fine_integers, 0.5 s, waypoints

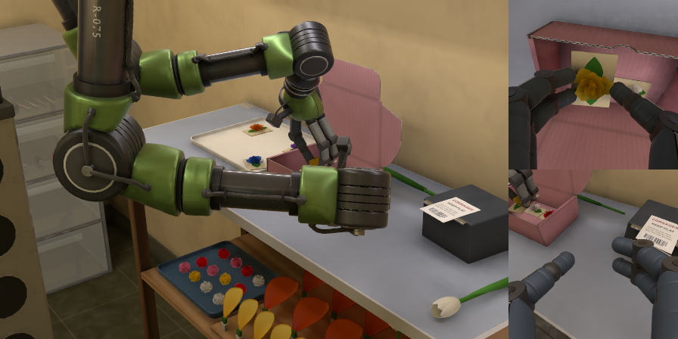R 427 -241 128, 81 43 -40, 50 -86 10, 37, tips 0 -27 145, 12 26 147, -12 26 147. L 525 -12 92, 19 -14 -97, 2 99 -14, 32, tips 0 25 146, 12 -25 147, -12 -24 147. Base. Camera -326 -1044 651, 52 76 -40, 81 -58 -4
42716,-24093,12841,-23605,-7145,-15924,3674,0,-2738,14549,1152,2646,14666,-1152,2646,14666,52523,-1196,9188,25,29425,-2074,3240,0,2502,14557,1152,-2531,14678,-1152,-2366,14684,0,0,0

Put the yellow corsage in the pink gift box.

42758,-24126,12812,-23599,-7156,-15937,3717,0,-2797,14537,1152,2649,14609,-1151,2649,14609,53094,-1907,2704,-28,29965,-2123,1781,0,2102,14457,1152,-2065,14591,-1151,-1899,14565,8,2,2
